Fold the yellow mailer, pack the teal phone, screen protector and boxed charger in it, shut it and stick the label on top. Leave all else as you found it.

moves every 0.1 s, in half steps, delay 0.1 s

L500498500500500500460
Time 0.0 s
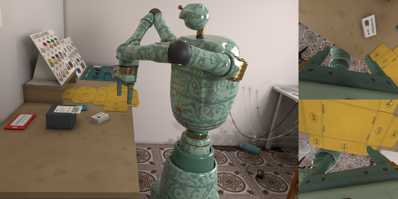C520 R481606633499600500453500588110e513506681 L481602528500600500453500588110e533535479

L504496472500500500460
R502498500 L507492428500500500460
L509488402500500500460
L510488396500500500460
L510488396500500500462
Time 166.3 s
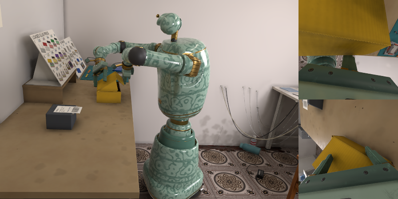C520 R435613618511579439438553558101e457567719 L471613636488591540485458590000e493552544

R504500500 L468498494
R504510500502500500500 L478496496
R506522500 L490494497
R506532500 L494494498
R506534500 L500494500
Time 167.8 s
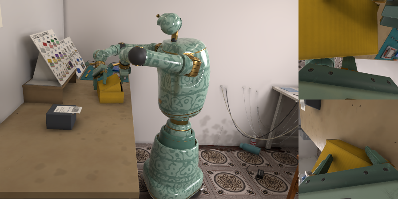C520 R435618618511577437440555558101e457571719 L467612635486591540480458588000e493552544

R504516502 L488504497
R504512500 L496502500
R504510500 L498500500
hold
hold
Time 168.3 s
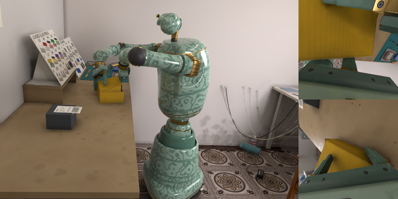C520 R435619618511578438439554558101e457571719 L465613635485591539478458588000e493553544

hold
L506486500500498502500
L516472499
L515452493
L507438486
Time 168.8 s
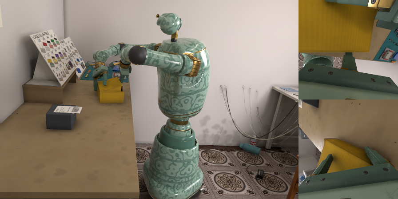C520 R435619618511578439439554558101e457571719 L467610635484591539477458588000e493551544

L490448475
L472472468
L468498469
L474518474
L485532483
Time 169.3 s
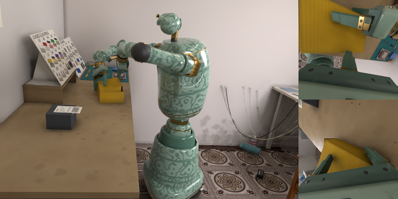C520 R435619618511578439439554558101e457571719 L462602628484591539477458588000e497546539

R500502500502502498500 L496538494
R490488501505508488500 L504538498
R478468504506516480500 L506534500
R477444510506522478500 L504526500
R483430517506522480500 L504520500
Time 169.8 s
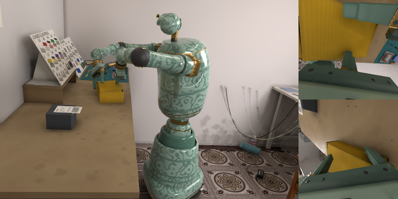C520 R432615619514579440450558564100e457569717 L461612626484590540477458588000e496552537

R492428525505524482500 L504514500
R498436528505522484500 L502512500
R501462518503514490500
R502488506 L502502500
hold
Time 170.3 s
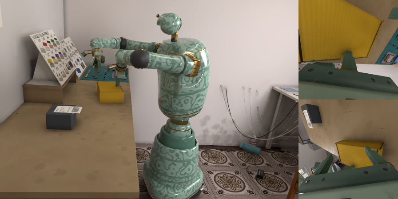C520 R430600625514579440471561574100e458561720 L462614626484590539477458588000e496554537

hold
L514472473500500498536
L525444442502500496500
L524438424502500494500
L516446425500496494500
L481456462498484502500
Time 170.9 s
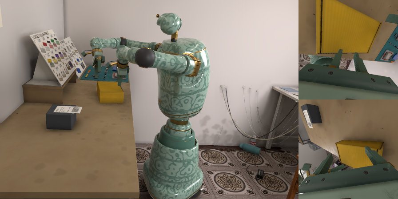C520 R431600624514579440471561574100e458561721 L465606615486590540476457587036e503550528

L448466498495472508500
R500500502 L434474499493468512500
R502498502502500500500 L436482475495468514500
R517490509514502501500e500470496 L450490448499468514500
R533482519528504504500 L461496433501468516500
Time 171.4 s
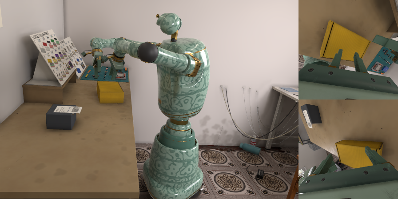C520 R430600625514579441471561574100e458561721 L453597609471590532459458581036e505544528

R538482525534504507500 L472500424501468516500
R536486527534504507500 L480504420501468516500
R536492527534504507500 L484506419503468516500
R536496527534504505500 L486508419505470516500e547514457
R536498527534504505500 L490508417507470519500e551518458
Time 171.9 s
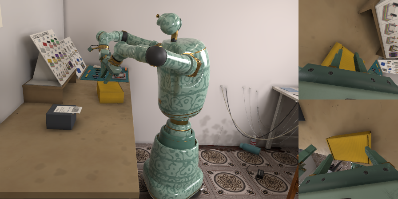C520 R440596631508594466472535589100e459548719 L445598588450584522443449565036e515546517

R534498527532504506500 L492508417507470519500
R521498516520502504500 L494510417507472519500
R508498505 L496510417508474521500
R502500500502500500500 L498512418510474521500
L498510418510474521500
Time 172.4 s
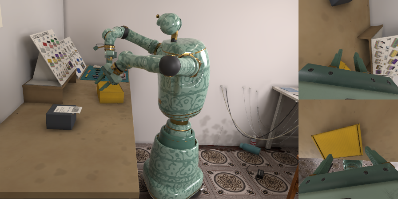C520 R446596636504599486474514595100e460540714 L442600565431572512439434544036e530554506

L500510418512474521500
L500510418514476521500
L500510418514478523500
L502510422514480523500
L502506442511484517500
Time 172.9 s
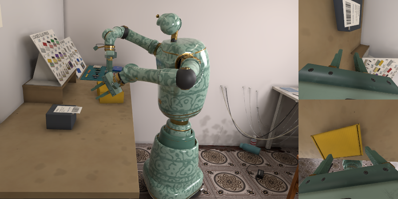C520 R446596636503599487474514596100e460540714 L441604542417555502446418520036e547564500

R500498502 L503504464507490511500
L500502478505494508500e522528498
L500502476505496508500e524550502
L502502472505494508500e526560504
L502502472505494508500e528562506
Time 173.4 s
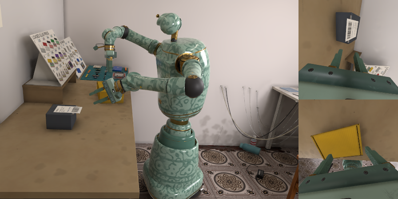C520 R446596636503599487474514596100e460540714 L441605530411545498455411508036e555573499

L500504468505492510500e525568512
L503504462507490513500e527570516
L503504458507490513500e527566518
L503502466505492510500e519546515
L503500484e509522509
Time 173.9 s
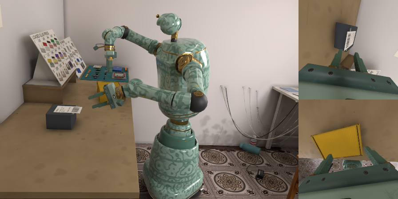C520 R446596636503599487474514596100e460540714 L442606521407537494463407499036e562590502

Le502506502
L500498500
hold
hold
L493506510499502512500e501590544
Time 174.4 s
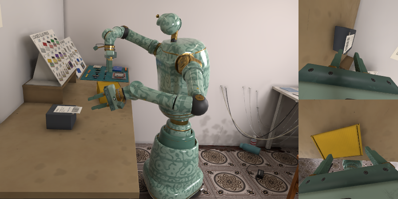C520 R446596636503599487474514596100e460540714 L442606518406535493466406498036e563593503

L492520503498500520500e506648581
L495532488498496522500e508624583
L487528489498496524500e501584568
R502498500 L480522494498496520500e488556551
L474512496499498510500e475536536
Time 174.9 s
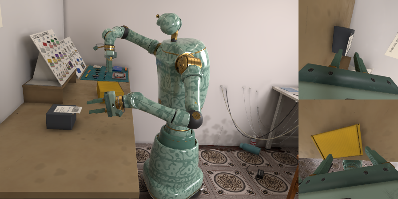C520 R446596636503599487474514596100e460540714 L439612517402519492481402499036e564618519

L470504498e466522525
L470502498e466516521
L478500498e475512514
hold
hold
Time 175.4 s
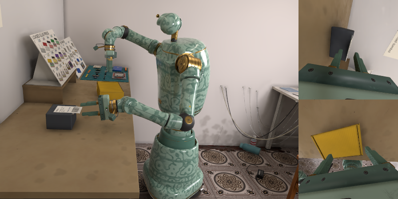C520 R446596636503599487474514596100e460540714 L432614517401514491486401499036e557625526

hold
hold
L492502499
L484504499
L488502501
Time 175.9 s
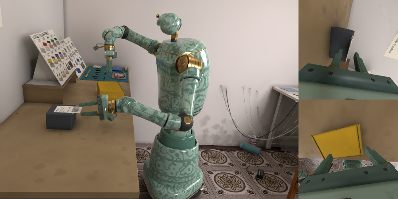C520 R446596636503599487474514596100e460540714 L431614516401514491486401499036e556625526

hold
hold
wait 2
R500500500500500500460 L502498500500500500464
R502500500500500500460
R502498500500500500460
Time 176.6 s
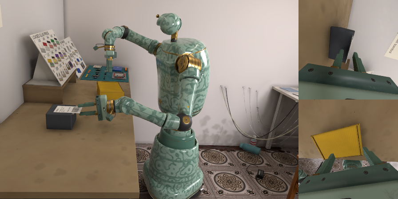C520 R446596636503599487474514596072e460540714 L430614517401514491486401499013e554625526

R500498500500500500460
R500500500500500500460
R500500500500500500480
hold
hold
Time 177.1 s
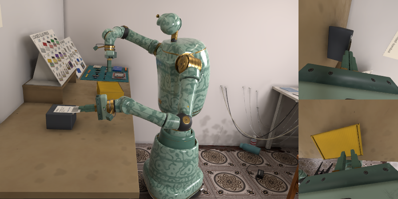C520 R446596636504599487474514596011e460540714 L430613516401513491487401499000e554625526

hold
hold
L506482500
L514440501
L521416520500508498500
L524434552498522498500
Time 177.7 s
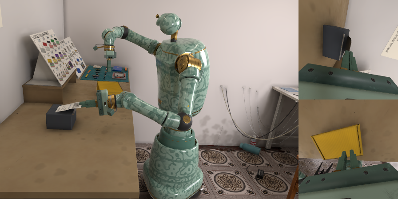C520 R446596636504599487474514596012e460540714 L431605517401514492486401499000e554623524

L522464574498530498500
L524482582498536498500
L526486584498538496500
L528486582498538496500
L530486583500538498500
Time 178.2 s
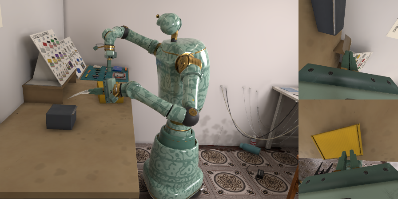C520 R446596636504599487474514596012e460540714 L438597537404517521483402505000e558612514

L530486583500540498500
L530486585498540498500e493468483
L528490584498538498500
L525494588498538498500
L523496588498540498500
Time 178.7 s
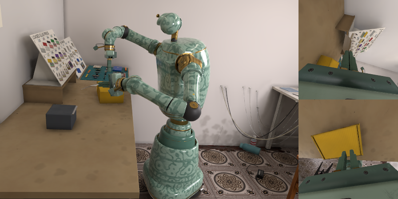C520 R446596636503599487474514596012e460540714 L446594560418520553484402513000e558602508

L519500588500540498500
L517504588500538496500
L515506589498538496500
L513508589498538498500
L511510587498538498500
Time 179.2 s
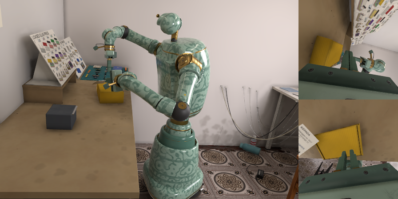C520 R446596636503599487474514596012e460540714 L451595585443523579488403520000e546605511

L512514585498536496500
L510514583498536496500
L510514581498536498500
L507510561498526498500
L504504526
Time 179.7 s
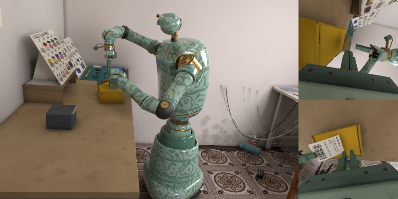C520 R446596636503599487474514596012e460540714 L454599608473526593493403525000e529608521

L502500504500502500500
hold
hold
R499510486510500503500 L500518502
R500520472520502506500 L502536504
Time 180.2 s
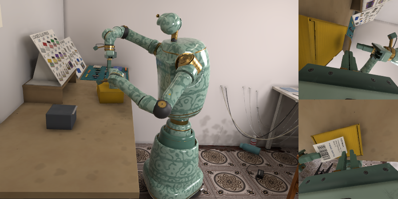C520 R446596636503599488474513596012e460540714 L454599610475526593493403525000e526608523

R504532468516500505500 L502538500
R506544476506500502500 L502534498
R505552488 L502528498
R502554494 L502522494
R502548496 L503516492
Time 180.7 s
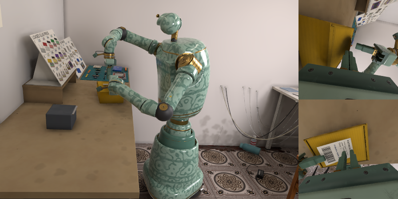C520 R446608630501600497474503597012e457542702 L454609609475526593493403525000e529612524

R502538498 L502510494
R502526502 L502506498
R502518502
R500510500
hold
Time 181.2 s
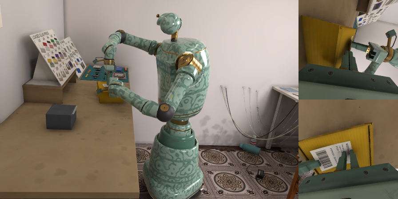C520 R447616629501600497474503597012e455547702 L454611608475526593493403525000e531613524

hold
R500508500508500501500 L500498502500500500514
R500508500514500503500
hold
R500504500 L502498494
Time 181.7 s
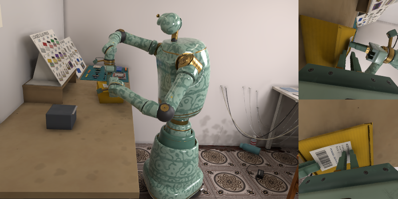C520 R447616629499600503474497597011e455546698 L454611609475526593493403525014e531613524

R502494496498500498500 L506494476
R505484486494500498500 L511490457
R511484463492500497500 L519482437
R516494447492500499500 L522474423
R513506461494500500500 L522466419
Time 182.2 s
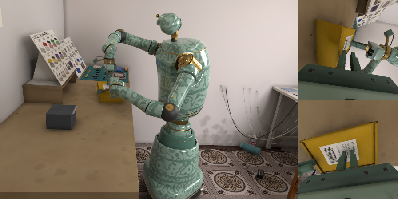C520 R448614624501600499474502597012e455545696 L457608597475526593493403525014e535610519

R505510484 L522462423
R502512498 L519458431
R502514500 L517460439e519492487
R500508500508500503500 L511476463e508508501
R500506500514500503500
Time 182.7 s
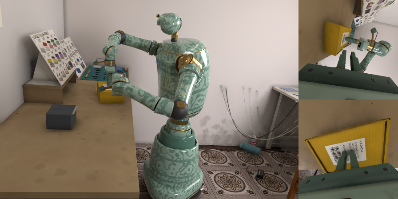C520 R449616620500600497475503597012e455548693 L462598578475526593493403525014e544604511

R502494494506500500500 L498500500
R505484486496498498500
R511484467492500497500
R516494449492500497500
R511506461
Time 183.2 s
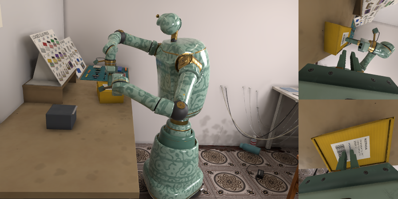C520 R451614614501600498474502597012e455546687 L462598578475526593493403525014e544604511

R503512482498500500500
R502514498
R502512502
R502508500508500503500
R502508500514500503500
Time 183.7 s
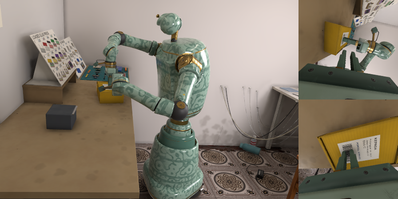C520 R452616610500600497474503597011e455548683 L462598578475526593493403525014e544604511

R502508502510500501500
hold
hold
R499470510500500500538 L502496496500500500536
R498436524498500498500 L503492490e500504504
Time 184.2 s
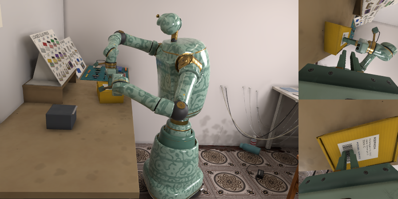C520 R452616611499600503474497597014e456546680 L462598578475526593493403525015e544604511

R494432550492500497500 L505490490e500508506
R488452575486500497500 L504492494e500508506
R485464587484500495500 L502494494e498508506
R485468587486500495500 L502494494e498506506
R487470587486500495500 L503494492e498506506
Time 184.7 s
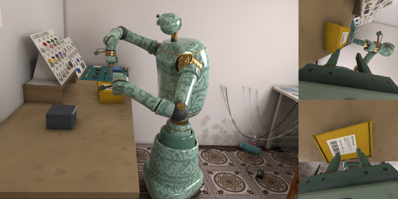C520 R449601628502600492474508596050e457540701 L463596575475526593493403525050e544606512

R487470585486500495500 L503494492e498508506
R486472583486500497500 L502492494e498510506
R488474573488500497500 L502494494e498508506
R495484544 L502496496e498504504
R499494514 L502498498e498502502
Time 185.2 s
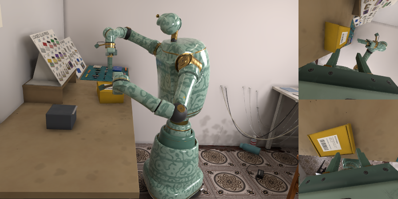C520 R445594649505598479475521594050e465542728 L463595573475526593493403525050e544608514

hold
hold
hold
hold
hold
L502498502
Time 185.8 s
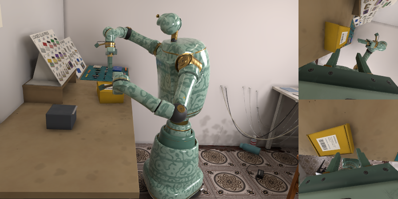C520 R445594650505598480475520595050e466542729 L463595573475526593493403525050e544609514

hold
hold
hold
hold
hold
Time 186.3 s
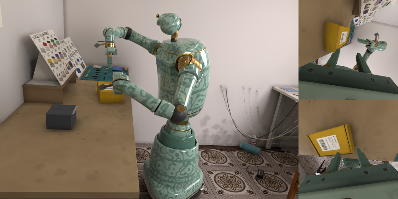C520 R445594650505598480475520595050e466542729 L464594573475526593493403525050e544609514

hold
hold
hold
hold
hold
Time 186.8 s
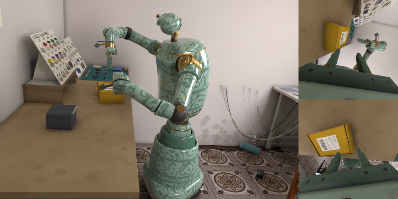C520 R445594650505598480475520595050e466542729 L464594573475526593493403525050e544609514

done
